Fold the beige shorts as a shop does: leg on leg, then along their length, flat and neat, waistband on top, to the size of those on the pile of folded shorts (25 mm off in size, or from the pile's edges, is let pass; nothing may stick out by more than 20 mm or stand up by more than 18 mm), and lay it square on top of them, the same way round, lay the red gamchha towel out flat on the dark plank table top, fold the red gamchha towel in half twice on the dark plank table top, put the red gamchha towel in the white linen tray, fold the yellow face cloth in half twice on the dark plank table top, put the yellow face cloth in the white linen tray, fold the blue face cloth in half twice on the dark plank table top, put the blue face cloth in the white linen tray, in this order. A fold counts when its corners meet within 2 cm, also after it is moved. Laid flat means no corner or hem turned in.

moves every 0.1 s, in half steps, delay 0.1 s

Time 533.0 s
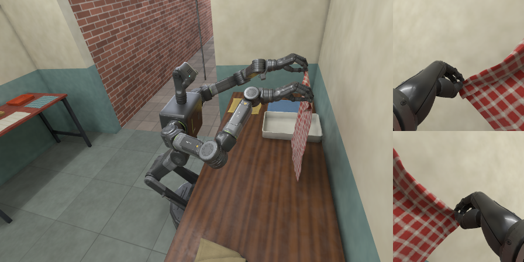C535 R601615444579551465555416500000t518550620i523562626m504556624r488553622l472556609e498648414 L622609510584551482456584532000t518451620i525442626m504446624r487448622l472446609e557645594

R553500483498500494500 L554500485
R551500483 L551500483498500494500i494521491m500507497r500501500l500501500
R553502483498500494500 L554500485498500494500
R551500483 L551500483498500494500
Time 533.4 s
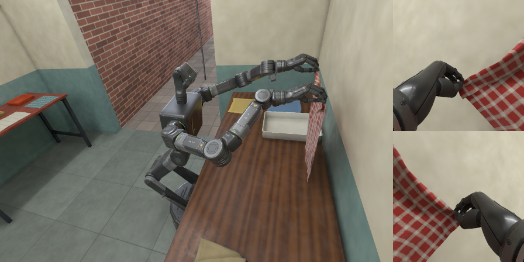C535 R612615441580548465552415501000t518550620i523562626m504556624r488553622l472556609e502649418 L634610506586548482459585532000t517450620i523441626m504446624r487449622l472446609e558646588

R542500486499500496500 L542498488
R530498490499500496500e514496518 L530498490497500497500
R513498496 L513496496
R502496499 L502496499499500498500
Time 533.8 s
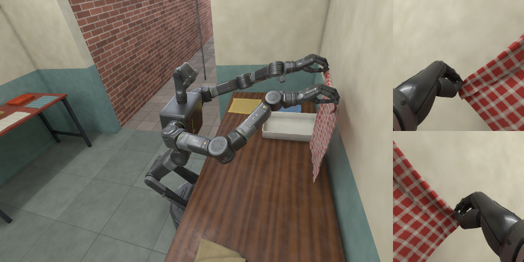C535 R622616437581546464550414502000t518550620i523562626m504556624r488553622l472556609e506650422 L643610503587546481461587531000t515450620i519441626m503447623r487449622l472447609e559647582

hold
hold
hold
hold
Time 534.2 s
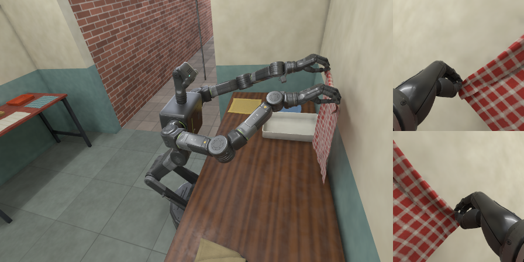C535 R622616437582546464550413502000t518550620i523562626m504556624r488553622l472556609e507649422 L643610503587545481461587530000t515450620i519441626m503447623r487449622l472447609e559647581

L496498501
hold
hold
hold
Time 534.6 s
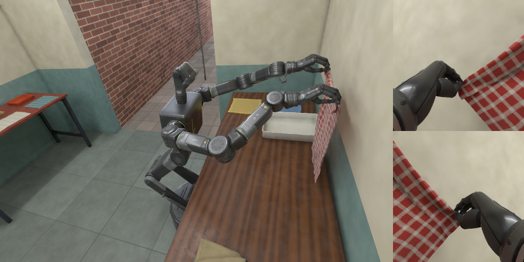C535 R622616437582546464550413502000t518550620i523562626m504556624r488553622l472556609e507649422 L643610503587545481461587531000t515450620i519441626m503447623r487449622l472447609e559647581

hold
hold
R496496501
hold
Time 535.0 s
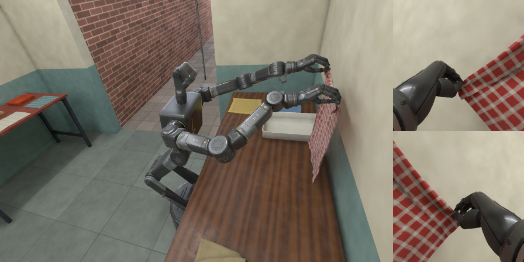C535 R622616437582546464550413502000t518550620i523562626m504556624r488553622l472556609e507649422 L643610503587545481461587531000t515450620i519441626m503447623r487449622l472447609e559647581

hold
R498496501
hold
hold
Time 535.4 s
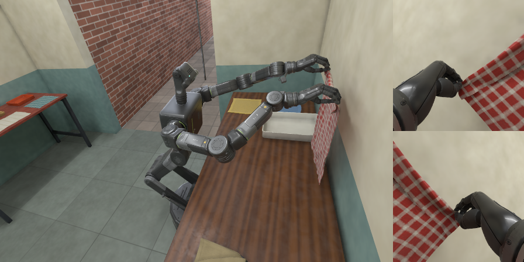C535 R622616437581546464550413502000t518550620i523562626m504556624r488553622l472556609e507649422 L643610503587545481461587531000t515450620i519441626m503447623r487449622l472447609e559647581

hold
hold
hold
hold
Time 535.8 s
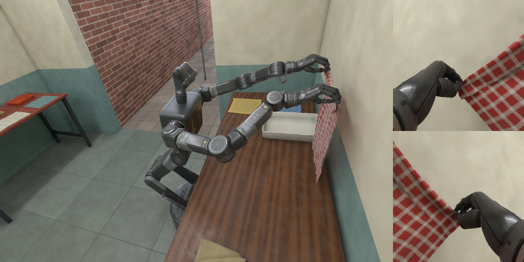C535 R622615437582546464550413502000t518550620i523562626m504556624r488553622l472556609e507649422 L643610503587545481461587531000t515450620i519441626m503447623r487449622l472447609e559647581

hold
hold
hold
hold
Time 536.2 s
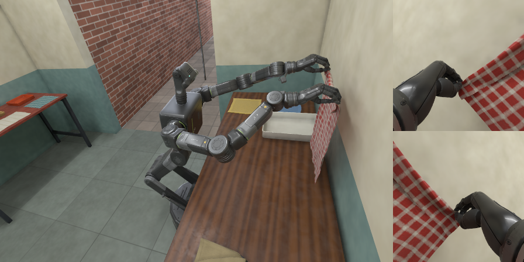C535 R622615437582546464550413502000t518550620i523562626m504556624r488553622l472556609e507649422 L643610503587545481461587531000t515450620i519441626m503447623r487449622l472447609e559647581

hold
hold
hold
hold
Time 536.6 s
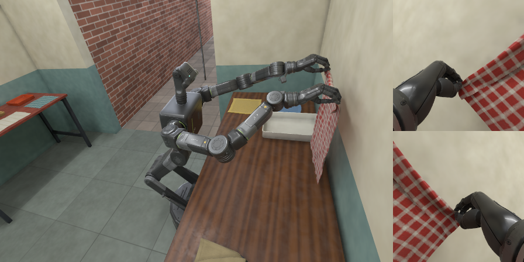C535 R622615437582546464550413502000t518550620i523562626m504556624r488553622l472556609e507649422 L643610503587545481461587531000t515450620i519441626m503447623r487449622l472447609e559647581

hold
hold
hold
hold
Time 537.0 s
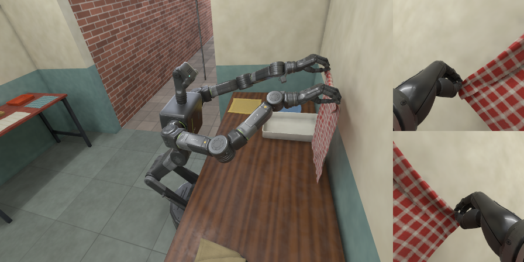C535 R622616437582546464550413502000t518550620i523562626m504556624r488553622l472556609e507649422 L643610503587545481461587531000t515450620i519441626m503447623r487449622l472447609e559647581

hold
hold
hold
hold
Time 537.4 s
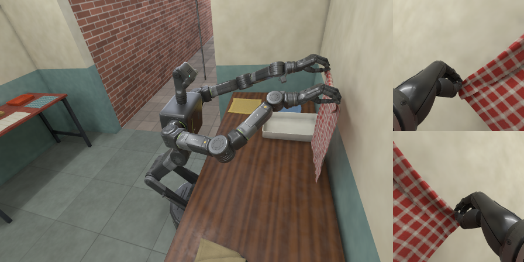C535 R622616437582546464550413502000t518550620i523562626m504556624r488553622l472556609e507649422 L643610503587545481461587531000t515450620i519441626m503447623r487449622l472447609e559647581

hold
hold
hold
hold
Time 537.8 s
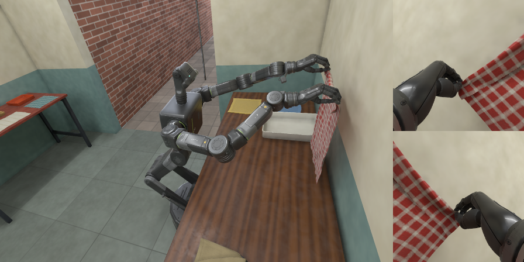C535 R622616437582546464550413502000t518550620i523562626m504556624r488553622l472556609e507649422 L643610503587545481461587531000t515450620i519441626m503447623r487449622l472447609e559647581

hold
R495506504 L494506502
R491518505 L492518502501500502500
R487534504501500502500 L489532506
R485544505501498504500 L485540507501500504500e502518520
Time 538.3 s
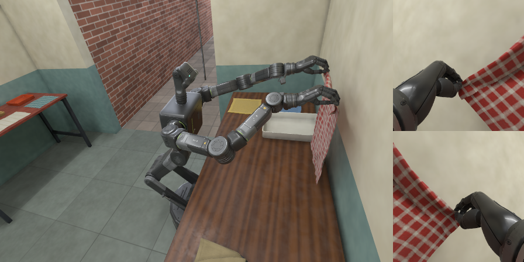C535 R622618438581546464550413502000t518550620i523562626m504556624r488553622l472556609e506650422 L643613503587546481461587531000t515450620i519441626m503447623r487449622l472447609e559648582

R483546506502498506500 L483544507501500504500
R481544506 L481542506502502506500
R477542507501500504500 L479542507502500506500
R477542507502500506500 L477540507502500506500
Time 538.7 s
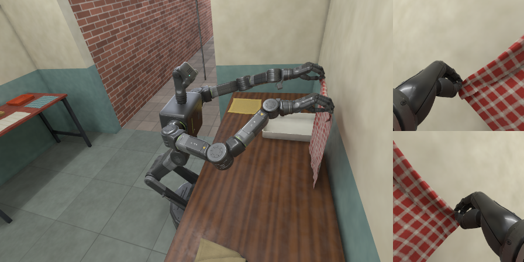C535 R618628439580548466552415502000t518550620i523562626m504556624r488553622l472556609e504656418 L640622504585549481458585532000t515450620i519441626m503447623r487449622l472447609e559652587

R475540508502500506500e486514483 L476540510502500506500
R475538508502500506500 L473538509502500506500
R473538509502500506500 L473538509502500508500e497514524
R473538509502500508500 L471536509502500508500
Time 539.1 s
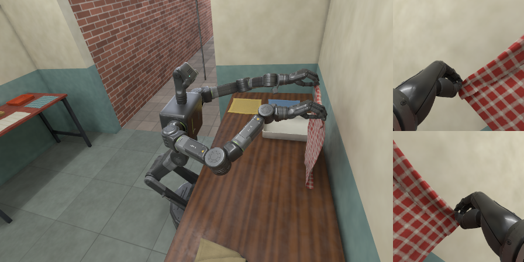C535 R614636440579552466555417501000t518550620i523562626m504556624r488553622l472556609e501659415 L635630506583552482455583532000t515450620i519441626m503447623r487449622l472447609e560657591

R471540509502500508500 L471538509502500508500
R470538510501500508500 L470540510502500508500
R470538510502500508500 L468536510502500508500
R468536510502500508500 L466538511502500508500
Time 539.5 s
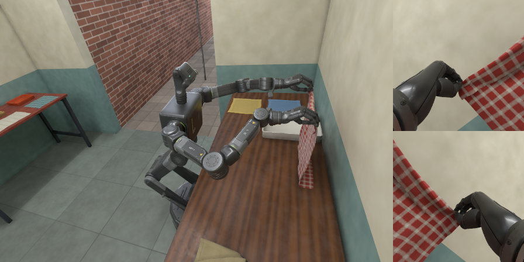C535 R608644442576556467559419499000t518550619i523562626m504556624r488553622l472556609e498663412 L630638507581557483451580534000t515450620i519441626m503447623r487449622l472447609e559659595

R466536511502500508500 L466534511502500508500
R466534511502500508500 L466534511504500507500
R464534514502500508500 L464534512504500507500e495506523
R462534512503500510500 L462536512503500510500
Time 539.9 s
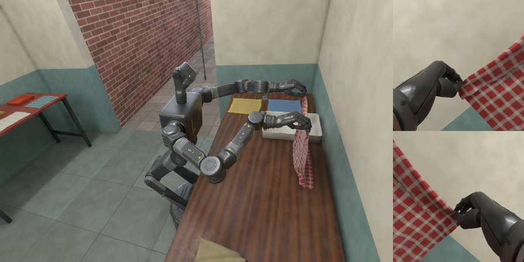C535 R602652444573560468563422498000t518550619i523562626m504556624r488553622l472556609e495666410 L623646509578561484447577535000t515450620i519441626m503447623r487449622l472447609e558663599

R462532512503500510500 L461534515503500510500
R460530513503500510500e484502488 L458532514503502510500
R460532513503500510500 L456532514503500510500
R458530514503500510500 L456530514503500510500
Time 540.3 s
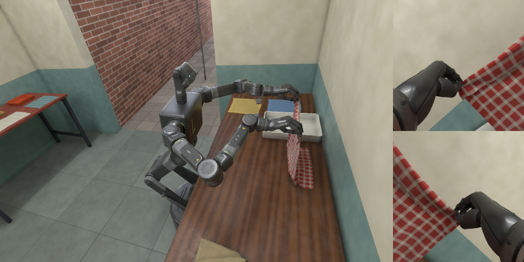C535 R595659446569565469568427496000t518550619i523562626m504556624r488553622l472556609e492668407 L615653512574565485443573537000t515450620i519441626m503446623r487449622l472447609e557664603

R456528514503500510500 L456530514504500511500
R454526515503500510500 L454530515504500511500
R454526515502500512500 L452530515504500511500
R454526515502500512500 L451528516503500510500
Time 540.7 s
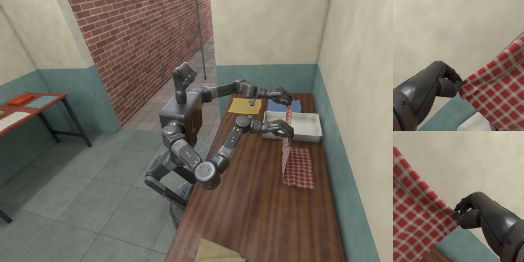C535 R586665449565570471572431495000t518550619i523562626m504556624r488553622l472556609e489669405 L607660515569571486438568538000t515450620i519441626m503446623r487449622l472447609e556666607

R452524515504500511500e487498492 L449526517504500511500e495498516
R452522515504500511500e490496495 L449524517504500511500
R458516514503500510500e489496493 L456518514505500509500
R468512510502500508500 L468514510504500507500
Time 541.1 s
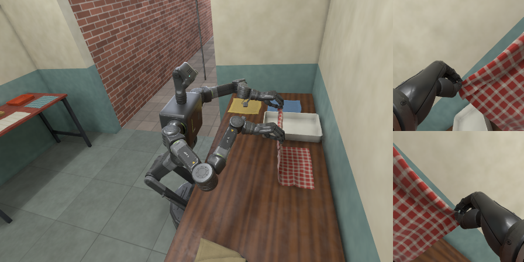C535 R577670452559576472577437494000t518550619i523562626m504556624r488553622l472556609e486670404 L597666518564576488433563540000t515450620i519441626m503446623r487449622l472447609e555667610

R481506506 L483508506
L492502502
hold
hold
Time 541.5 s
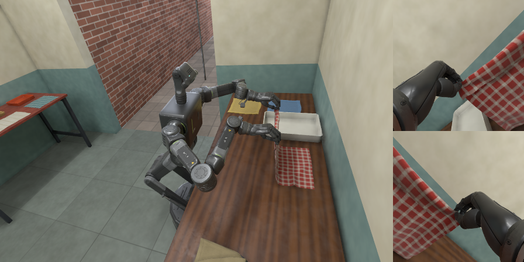C535 R574672453557577473579439493000t518550619i523562626m504556624r488553622l472556609e485670403 L594667519562578489432561541000t515450620i519441626m503446623r487449622l472447609e554667611

hold
hold
hold
hold
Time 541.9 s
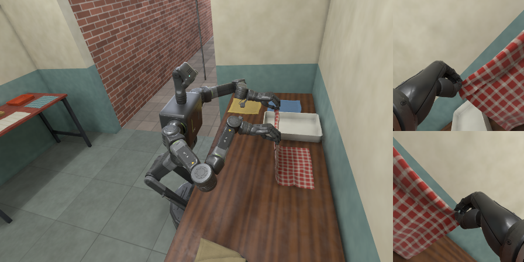C535 R574672453557577473579439493000t518550619i523562626m504556624r488553622l472556609e485670403 L594667519562578489432561541000t515450620i519441626m503446623r487449622l472447609e554667611

hold
hold
hold
R490504503501500504500 L490504503501500504500
R483514506503502510500 L481512506502500508500
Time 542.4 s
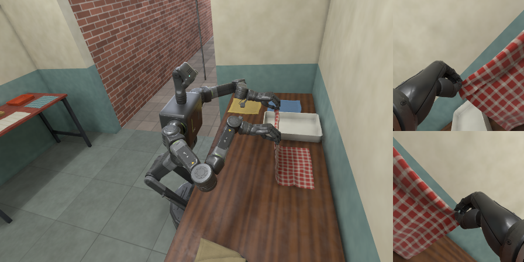C535 R574672453557577473579439493000t518550619i523562626m504556624r488553622l472556609e485670403 L594667519562578489431560541000t515450620i519441626m503446623r487449622l472447609e555667611

R471524509504502513500 L471524509504500513500
R466530513506500517500 L464532512506500517500
R462532512506500519500 L460536513506500519500
R462534512506500519500 L460538513506500519500
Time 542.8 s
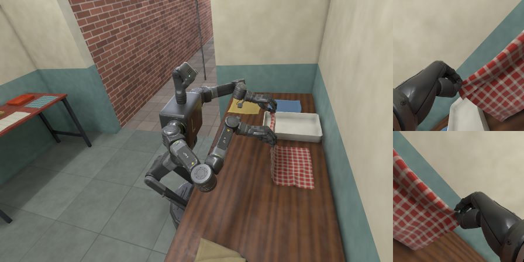C535 R568677455549583475585447491000t518550619i523562626m504556624r488553622l472556609e485670403 L588673521555583491426553542000t515450620i519441626m503446623r487449622l472447609e554667611

R462536512506500519500 L460538513506500519500
R464538512506502519500 L462538512506500519500
R466536511506502517500 L461538510506500517500t504479488
R466538511506500517500 L462540512506500517500
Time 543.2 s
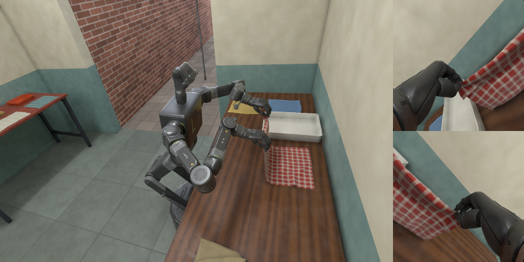C535 R561685457538590479590459488000t518550619i523562626m504557624r488553622l472556609e484672403 L580681523544590495420541544000t515450620i519440626m503446624r487449622l472447609e554669612

R465536509504500518500e492502496 L462540512506500517500e497506505
R466536511504500518500 L464540512506500517500
R468538510505500515500 L464542512505500515500
R468540510505500515500 L464544512505500515500
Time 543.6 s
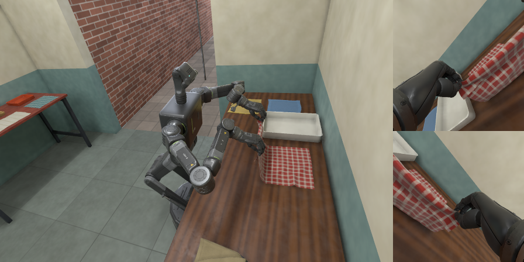C535 R554693459528594481594470487000t518551619i523562626m504557624r488553622l472556609e483673402 L573689526533594498416531545000t515449620i519440626m503446624r487449622l472447609e553671613

R468540510505500515500 L466542511505500515500
R470538510505500515500 L466542511505500515500
R470540510504500513500 L466542511504500513500
R471538509504500511500 L466542511506500513500
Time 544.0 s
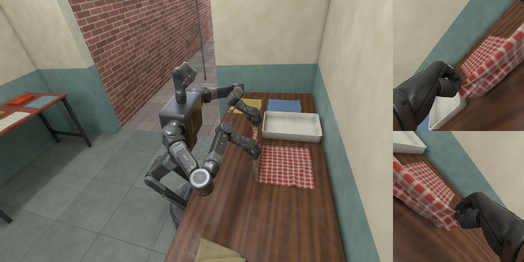C535 R548701461518597485597480486000t518551619i523562626m504557624r488553622l472556609e482676402 L566698528524597501414521546000t515449620i519440626m503446624r487449622l472447609e552675614

R473532509504500511500 L471536509506500511500
R481522506502500508500 L481526506502500508500
R489512504 L489514504
R494504502501500502500 L494504502501500502500
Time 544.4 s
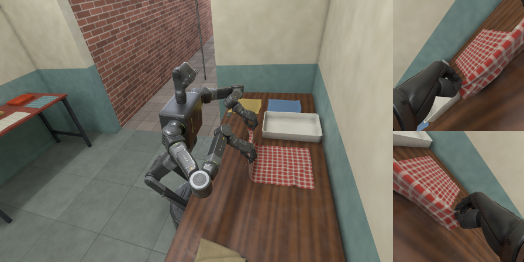C535 R544708463512598487598486486000t518551619i523562626m504557624r488553622l472556609e481679402 L561705530518598503412514546000t515449620i519440626m503446624r487449622l472447609e551678614

R498498501
hold
hold
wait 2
B497500500
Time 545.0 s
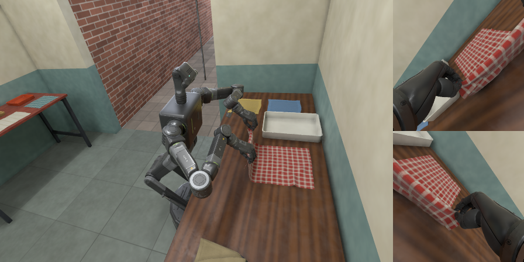C535 R543708463511599487598487486000t518551619i523562626m504557624r488553622l472556609e481679402 L561706530517598504412513546000t515449620i519440626m503446624r487449622l472447609e551678614

B488500500
B475500500
B461500500
B451500500
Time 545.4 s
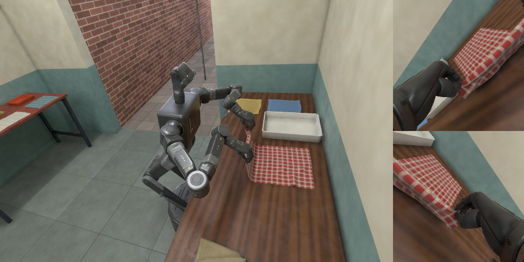C535 R538708465511599487598488486000t518551619i523562626m504557624r488553622l472556609e476679404 L555706531516599504412513546000t515449620i519440626m503446624r487449622l472447609e547678616

B443500500
B438500500
B436500500
Ri497479492 B439500500
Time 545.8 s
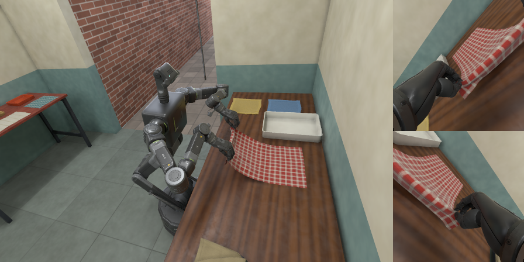C535 R513708473511599487598487486000t518551619i523562626m504557624r488553622l472556609e453679411 L530706540517598504412513546000t515449620i519440626m503446624r487449622l472447609e524678623

B444500500
B452500500
B460500500
B472500500
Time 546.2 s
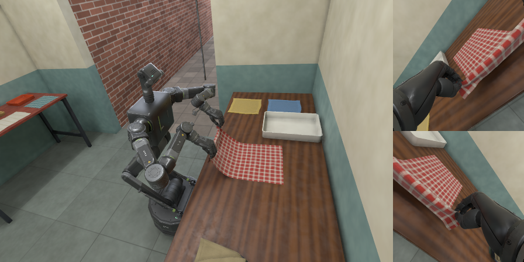C535 R490708480511598487598487486000t517551619i521562626m504556624r488553622l472556609e430679418 L508705547517598504412514546000t515449620i519440626m503446624r487449622l472447609e501678630

B486500500
hold
hold
hold
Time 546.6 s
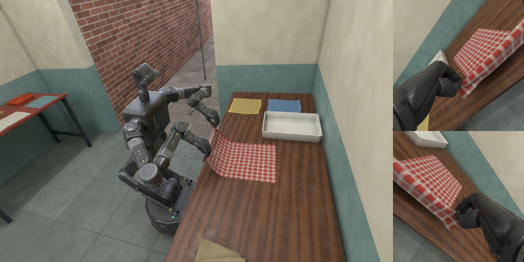C535 R486708482511598487598487486000t517551619i521562626m504556624r488553622l472556609e423679421 L503706548517598504412514546000t515449620i519440626m503446624r487449622l472447609e494679633

hold
hold
hold
hold
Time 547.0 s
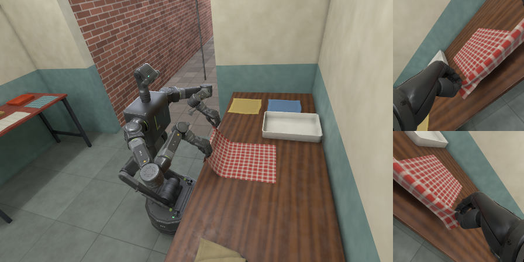C535 R486708482511599487598487486000t517551619i521562626m504556624r488553622l472556609e423679421 L503706548517598504412514546000t515449620i519440626m503446624r487449622l472447609e494678633

hold
hold
L498498501
hold
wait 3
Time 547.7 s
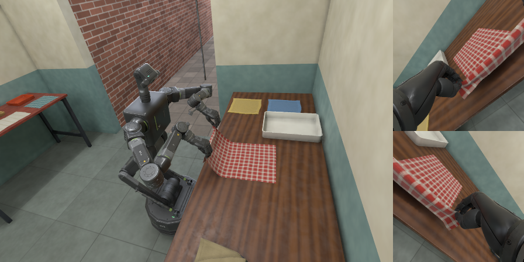C535 R486708482511599487598487486000t517551619i521562626m504556624r488553622l472556609e423679421 L503706548517598504412513546000t515449620i519440626m503446624r487449622l472447609e494678633

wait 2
R494506502 L494506502
R490514503501500502500 L490516503501500502500
R487526504501500504500 L485530505502500506500
R483534506502500506500 L482538508502500506500
R479540507502500506500 L480544509502500506500
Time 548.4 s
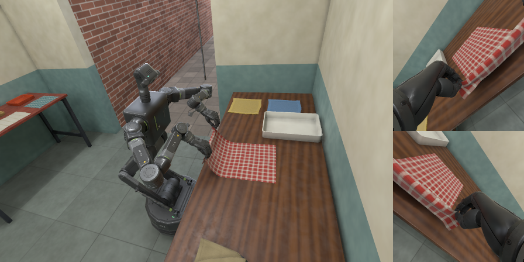C535 R485711482510599487598488486000t517551619i521562626m504556624r488553622l472556609e422680421 L502709549516599504412512546000t515449620i519440626m503446624r487449622l472447609e493680633

R479540507502500506500 L477544507502502506500
R479538507502500506500 L477542507502502506500
R477540507502500506500 L477542507502500506500
R477540507 L477542507502500506500
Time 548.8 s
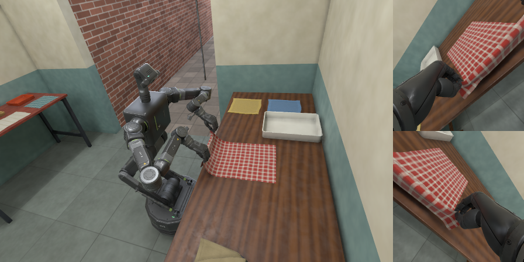C535 R481719483506599489599492486000t517551619i521562626m504556624r488553622l472556609e420684421 L498718550512599505412508547000t515449620i519440626m503446624r487449622l472447609e491685635

R477538507501500504500 L475542508502500506500
R475538508502500506500 L475542508502500506500
R475538508502500506500 L475542508502500506500e490516508
R473538509502500506500 L473540509502500506500e490514508
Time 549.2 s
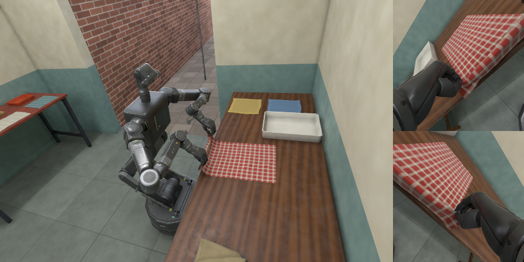C535 R476727485503599490599496486000t517551619i521562626m504556624r488553622l472556609e418688421 L493726552508599506412504547000t515449620i519440626m503446624r487449622l472447609e489690636

R473536509 L475538508501500504500e489516506
R477530507501500504500 L477532507501500504500
R485522505 L483524506
R490512503 L490512503501500502500
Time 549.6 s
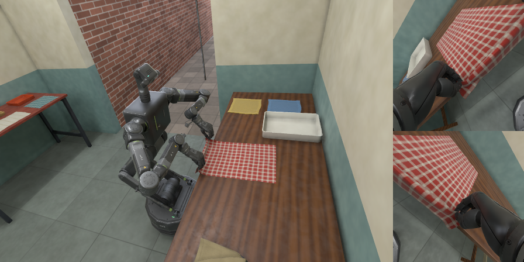C535 R471734486500600491599499486000t517551619i521562626m504556624r488553622l472556609e415692421 L488734553505600507412501547000t515449620i519440626m503446624r487449622l472447609e487693637

hold
hold
R500498500501500502500
hold
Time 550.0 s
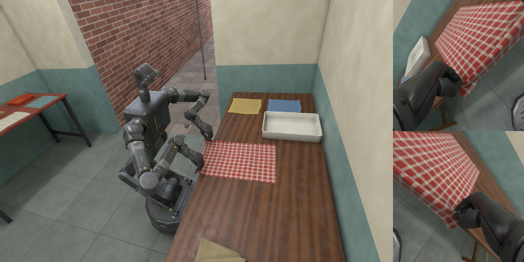C535 R470736487499600491599500486000t517551619i521562626m504556624r488553622l472556609e415693421 L487736553504600508412500547000t515449620i519440626m503446624r487449622l472447609e486694637

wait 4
R500500500
hold
R500500500
hold
hold
R498498501t502517491i499480492m501493497 Lt504482490i501521491m502506497r500499500l500499500
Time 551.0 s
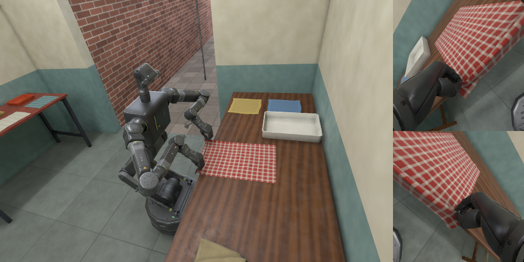C535 R470736487498600491599500486000t517551619i521562626m504556624r488553622l472556609e415693421 L487736553504600508412500547000t515449620i519440626m503446624r487449622l472447609e486694637

R496498501t500504499i500487496m500497499r500503500l500503500 Lt502495497i502514495m501502499r500496500l500497500
R494498502t499485504i500499499m500505500r500508499l500506500 Lt500515503i502500498m501493501r500493499l499490500
R492498502t498483505i500498500m500503501r500506500l500506500 Lt499515505i500502499m500497502r500493500l500494500
R492498502t498477504i499504499m500509500r500509500l500507500 Lt498523505i499497499m500491501r500491500l499491500
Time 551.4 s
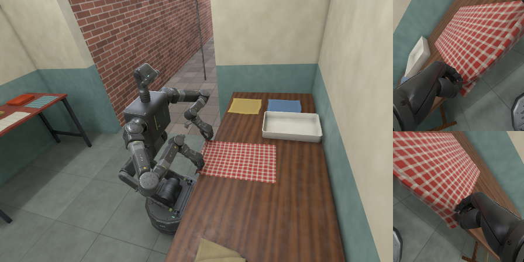C535 R470736487498600491599500486001t516544622i521560625m504559625r488558621l472560609e415693421 L487736553504600508412500547000t516455621i522440625m504442624r487444621l472441609e486694637

R492498502502498499500t499490502i500502500m500503501r500503500l500504500e496492495 Lt499511502i500497500m500496500r500495501l501496500
R492498501t500492500i500506500m500506500r500507500l500507500 L499498503t500510500i500492500m500492500r500492500l500492500
Rt500491500i500510500m500509500r500510500l501510500 Lt500510500i500489500m500489500r500490500l500489500
R496498501i500510500m500509500r500510500l500510500 Li500490500r500490500l500489500
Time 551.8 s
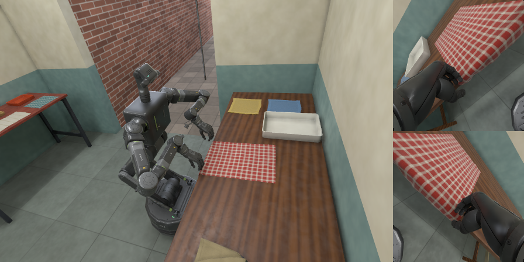C535 R468736487499600492599500487024t515527624i521565625m504566625r488566622l472568610e414692421 L487736554504600508412500547023t515473624i521435625m504434625r487435621l472432609e486694637

Lr500493500
L500500500
hold
hold
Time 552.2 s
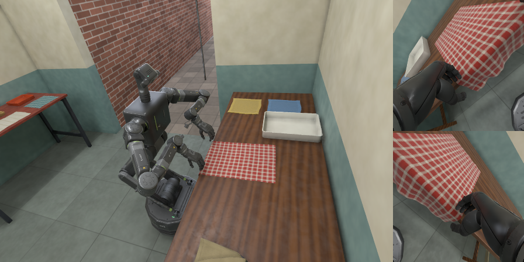C535 R468736487499600492599500487038t515520624i521574625m504573626r488574622l472576610e414692421 L487736554504600508412500547038t514479625i521427625m504427625r487426621l472424609e486694638

hold
hold
hold
hold
